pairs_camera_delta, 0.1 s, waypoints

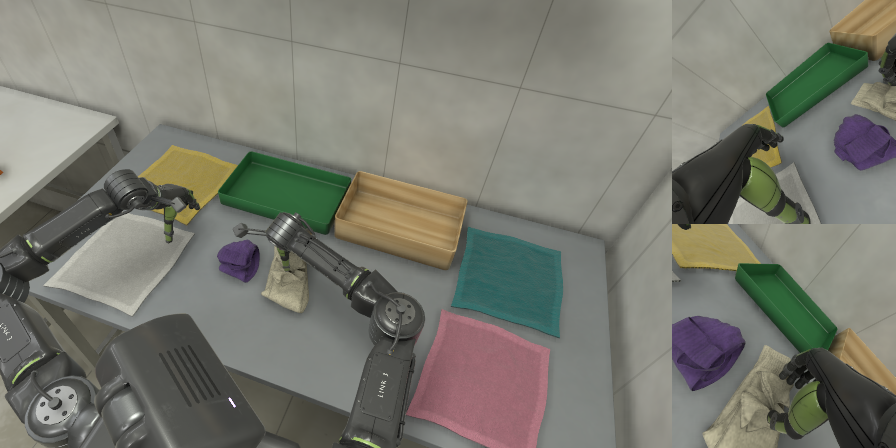R -120 85 1137, -4 73 68, 8 -68 73, 46, tips 15 16 124, 21 77 125, 4 78 125, -13 78 121, -28 80 110. L -381 -6 1113, -3 68 74, -32 69 -65, 96, tips 15 12 123, 21 -106 124, 4 -106 126, -13 -107 121, -28 -104 102. Base. Camera 972, 3 -67 -74

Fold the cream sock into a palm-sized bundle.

R: position x=-1 y=-27 z=+0 rotation rx=+0.3 ry=-0.2 rz=-0.2 grip=+1 thumb thumb_x=+0 thumb_y=+0 thumb_z=+0 index index_x=+0 index_y=+0 index_z=+0 middle middle_x=+0 middle_y=+0 middle_z=+0 ring ring_x=+0 ring_y=+0 ring_z=+0 little little_x=+0 little_y=+0 little_z=+0 | L: position x=+0 y=+0 z=+0 thumb thumb_x=+1 thumb_y=+0 thumb_z=+0 index index_x=+0 index_y=+0 index_z=+0 middle middle_x=+0 middle_y=+0 middle_z=+0 ring ring_x=+0 ring_y=+0 ring_z=+0 little little_x=+1 little_y=+1 little_z=+0 | base forward=+0 left=+0 turn_left=+0.0
